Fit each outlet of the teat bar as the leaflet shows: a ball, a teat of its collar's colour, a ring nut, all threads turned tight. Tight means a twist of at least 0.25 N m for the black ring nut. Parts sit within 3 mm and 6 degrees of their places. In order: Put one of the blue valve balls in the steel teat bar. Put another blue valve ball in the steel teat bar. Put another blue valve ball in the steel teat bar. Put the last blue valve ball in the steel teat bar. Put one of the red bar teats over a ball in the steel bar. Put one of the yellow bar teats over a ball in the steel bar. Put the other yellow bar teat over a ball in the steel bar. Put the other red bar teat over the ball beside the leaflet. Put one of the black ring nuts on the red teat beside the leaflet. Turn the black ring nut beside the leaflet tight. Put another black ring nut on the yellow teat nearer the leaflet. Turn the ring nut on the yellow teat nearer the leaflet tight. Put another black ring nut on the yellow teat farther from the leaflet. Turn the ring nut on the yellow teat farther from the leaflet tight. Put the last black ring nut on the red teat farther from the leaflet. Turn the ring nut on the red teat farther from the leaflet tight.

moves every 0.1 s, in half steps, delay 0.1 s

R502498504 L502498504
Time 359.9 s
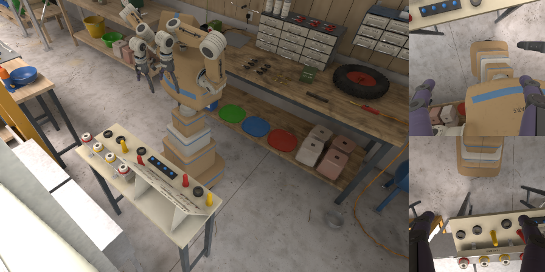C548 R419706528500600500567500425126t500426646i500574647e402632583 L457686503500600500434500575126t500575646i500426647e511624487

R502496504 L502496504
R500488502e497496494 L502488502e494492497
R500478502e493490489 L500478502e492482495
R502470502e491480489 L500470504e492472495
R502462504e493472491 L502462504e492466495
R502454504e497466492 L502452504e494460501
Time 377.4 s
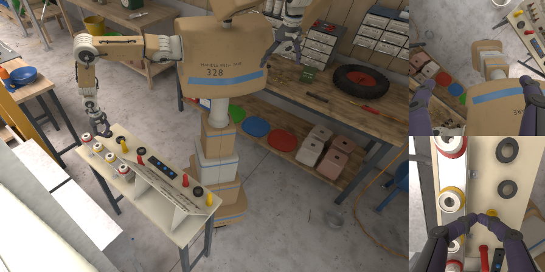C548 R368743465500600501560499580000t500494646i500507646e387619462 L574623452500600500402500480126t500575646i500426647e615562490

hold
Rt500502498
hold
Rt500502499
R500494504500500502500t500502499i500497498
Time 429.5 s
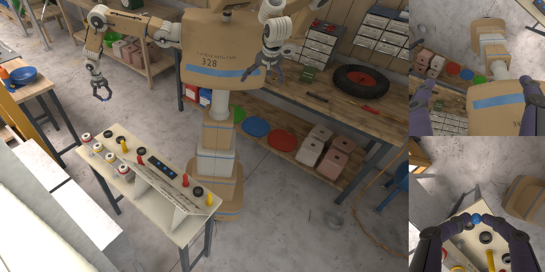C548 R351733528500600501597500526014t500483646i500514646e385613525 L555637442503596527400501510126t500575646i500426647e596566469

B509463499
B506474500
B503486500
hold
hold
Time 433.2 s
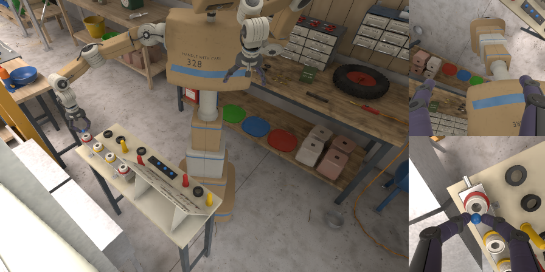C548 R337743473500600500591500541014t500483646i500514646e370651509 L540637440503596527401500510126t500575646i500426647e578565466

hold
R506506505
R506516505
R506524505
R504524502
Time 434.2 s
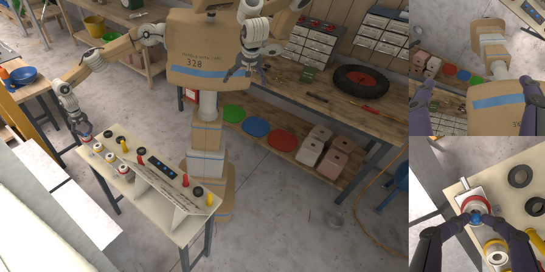C548 R337750473500600500591500541014t500483646i500514646e372655506 L540637440503596527401500510126t500575646i500426647e578565466

R506496503500498500500t500502499i500498499
Rt500499500i500499500
Rt500498500i500502500
R504492504t500496500i500504500
R506480503
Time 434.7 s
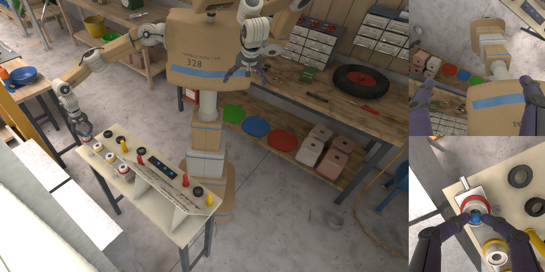C548 R337750473500600500591500542017t500481646i500515646e372655506 L540637440503596527401500510126t500575646i500426647e578565466

R514468502i500504500
R543468493
R576474482i500502501
R600480473
R610486468
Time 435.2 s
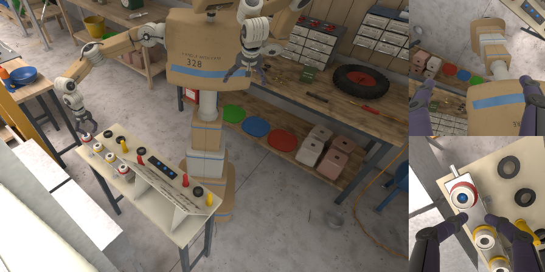C548 R351744469499600500591500542024t500478646i500520647e370651514 L540637440503596527401501510126t500575646i500426647e578565466

R614492466i500501500e503510490
R614496468e504512478
R612498468e508516467
R612498468e513520455
R614500466e518522444
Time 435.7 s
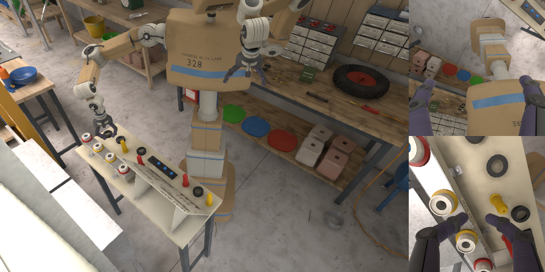C548 R381744460499600500591501542025t500478646i500521647e371654508 L540637440503596527401501510126t500575646i500426647e577566466

R610502466e523524436
R610502468e528524431
R610504470e534520425
R614510468e543518416
R612514468e552516413
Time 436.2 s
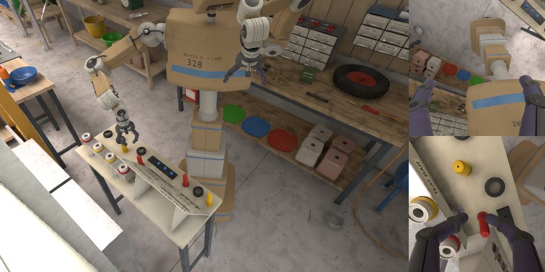C548 R411746451500600500591500542025t500478646i500521647e380660489 L540637440503596527401501510126t500575646i500426647e578565466

R608520470e560514414
R606530469e566510417
R596540472e568512429
R583550477e570522445
R558554486
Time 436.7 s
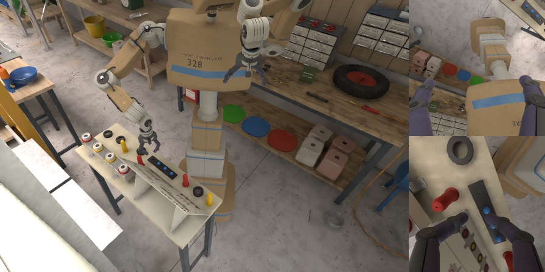C548 R435754443500600500591500542025t500478646i500521647e393663472 L540637440503596527401501510126t500575646i500426647e578566466

R535552492
R516538498
R508524501
R504510502
hold
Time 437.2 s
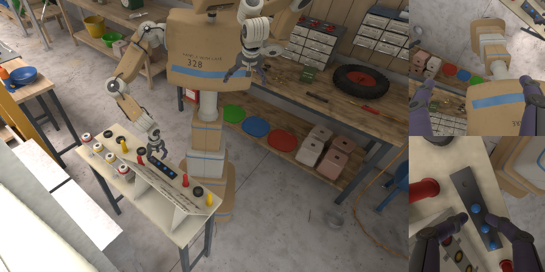C548 R442766441500600500591500542025t500478646i500521647e403669469 L540637440503596527401500510126t500575646i500426647e578566466

hold
hold
hold
R500498502
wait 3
R500508500
R498518500
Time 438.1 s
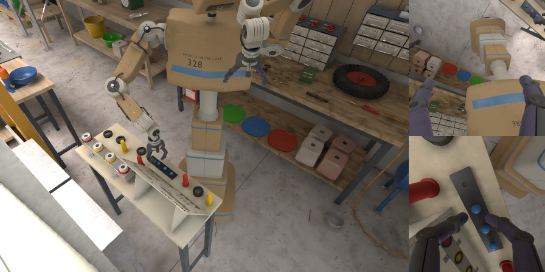C548 R441766441500600500591500542025t500478646i500521647e403669469 L540637440503596527401500510126t500575646i500426647e577566466

R500526502
R502528502500502500500
R502522504
R502512502
hold
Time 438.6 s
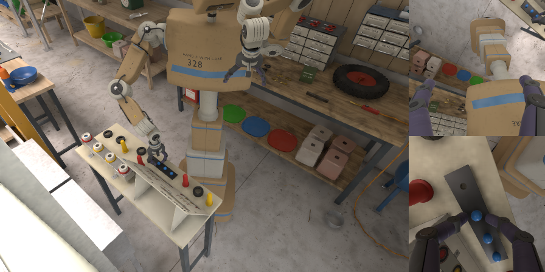C548 R441773441500600500591500541025t500478646i500521647e406672469 L540637440503596527401500510126t500575646i500426647e577566466

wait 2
Rt500505500i500495500
R500498502500498500500
Rt500505500i500495500
R502496502t500505500i500495500
Rt500505500i500495500
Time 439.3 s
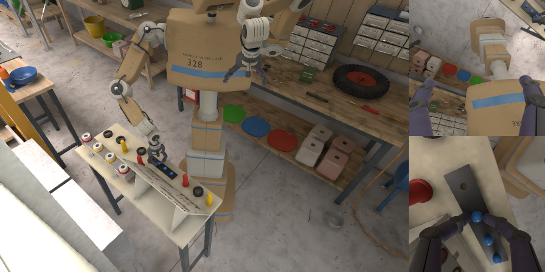C548 R441773441500600500591500542016t500483646i500516647e406672470 L540637440503596527401500510126t500575646i500426647e577566466

Rt500502499i500496499
Rt500505497i500491496
R500494502
R500482502t500507498i500491497
R495466506
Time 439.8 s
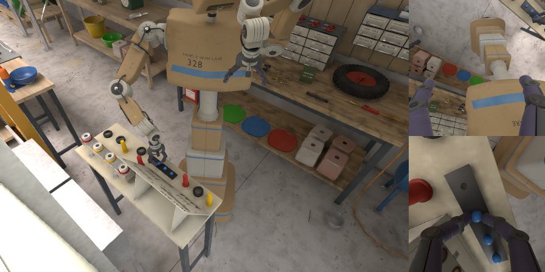C548 R441773441500600500591500542013t500485646i500514646e405672470 L540637440503596527401500510126t500575646i500426647e577566466

R476444517
R452432533
R431432543
R416436547
R409446542
